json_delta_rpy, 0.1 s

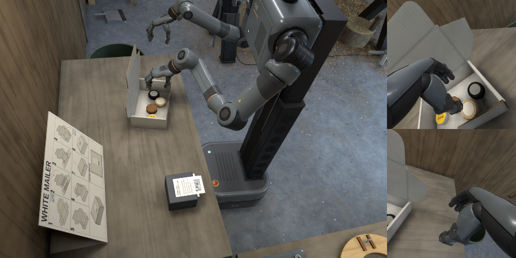R 483 -313 212, 8 20 -98, 96 -29 2, 66, tips 17 6 123, 27 88 125, 6 88 124, -16 88 121. L 499 -86 127, 10 -2 -100, -98 17 -10, 56, tips 17 -10 124, 27 -82 125, 6 -83 125, -16 -82 121. Base. Camera 560 927 1105, -16 -59 -79, -99 13 10

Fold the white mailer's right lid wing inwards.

{"right": {"position": {"x": 13.2, "y": 8.2, "z": -5.7}, "rotation": {"roll": 5.8, "pitch": -2.0, "yaw": -1.5}, "grip": 0.68}, "left": {"position": {"x": -10.1, "y": 18.1, "z": 0.8}, "rotation": {"roll": -0.3, "pitch": -2.5, "yaw": 0.2}, "grip": 0.41, "thumb": {"thumb_x": 0.0, "thumb_y": 2.1, "thumb_z": 0.0}, "index": {"index_x": 0.2, "index_y": -1.9, "index_z": 0.0}, "middle": {"middle_x": 0.0, "middle_y": -1.9, "middle_z": -0.5}}}
